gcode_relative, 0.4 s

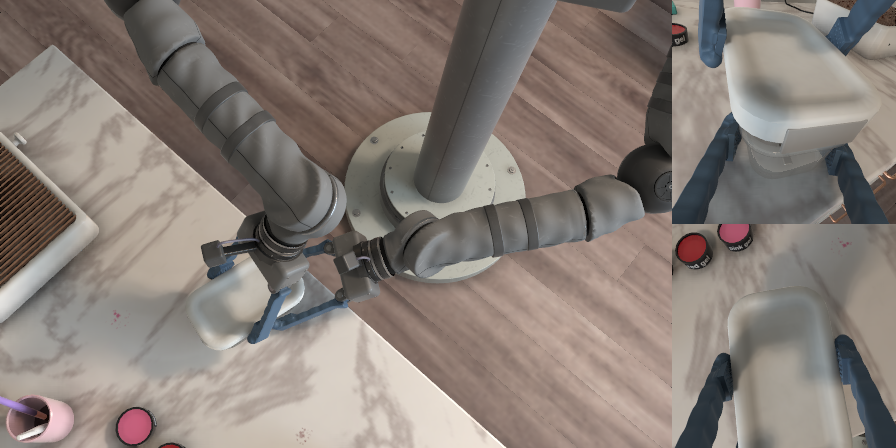R 616 -308 889, 39 -34 -86, -68 -74 -2, 100. L 578 -268 822, 40 -83 -39, -90 -44 1, 82. Camera 794 -124 1818, -33 -7 -94, -23 97 1

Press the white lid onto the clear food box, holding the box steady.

T1 G91 G1 X-2.1 Y0.6 Z-12.5 A0.5 B-1.7 C0.4 S90.5
T2 G91 G1 X0.0 Y0.0 Z0.0 A0.0 B0.0 C0.0 S74.6
